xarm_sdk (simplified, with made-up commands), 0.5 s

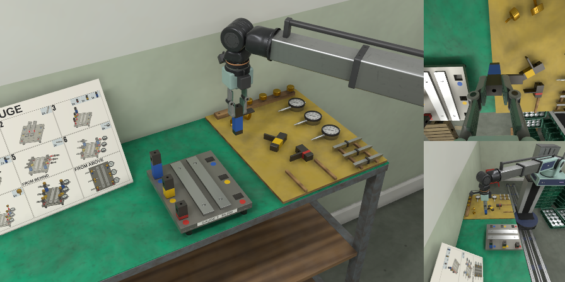R 524 -685 151, 0 0 -100, -100 1 0, 24. Base. Camera 1103 341 926, -35 -72 -60, -89 45 -3
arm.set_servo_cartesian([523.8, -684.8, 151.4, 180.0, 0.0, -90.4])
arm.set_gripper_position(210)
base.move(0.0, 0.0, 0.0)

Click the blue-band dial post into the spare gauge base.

arm.set_servo_cartesian([634.6, -642.7, 145.4, 179.9, 0.0, -91.2])
arm.set_gripper_position(7)
base.move(0.1, 0.0, 0.0)
